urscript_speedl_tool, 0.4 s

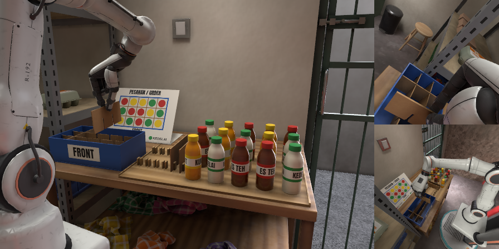R -290 178 967, -3 100 6, -92 -4 38, 0, tips 21 57 176, 23 76 178, 9 64 89, -14 60 80, -31 59 72. Camera 379, 0 25 97, 100 0 0

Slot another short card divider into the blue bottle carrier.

speedl(in_tool([0.028, 0.154, 0.033, -0.04, -0.03, 0.05]), a=5)
rq_move(255)
set_thumb([0.000, 0.000, 0.000])
set_index([0.000, 0.000, 0.000])
set_middle([0.000, 0.000, 0.000])
set_ring([0.000, 0.000, 0.000])
set_little([0.000, 0.000, 0.000])
